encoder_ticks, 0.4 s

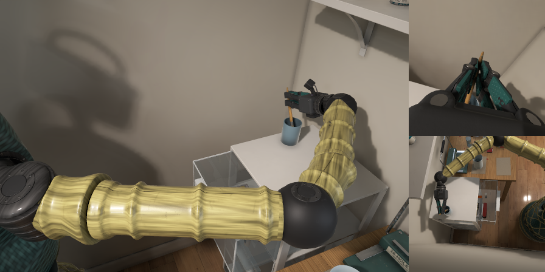R joints 106 76 69 76 162 51 -79, 846 -608 1054, 62 70 -35, 75 -66 0, 8. Torso joints 596. Camera -159 -700 1605, 73 32 -60, 40 -92 0
3249,2915,2836,2911,3890,2624,1149,8,596

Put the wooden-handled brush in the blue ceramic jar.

3159,2922,2898,2904,3900,2622,1111,0,597
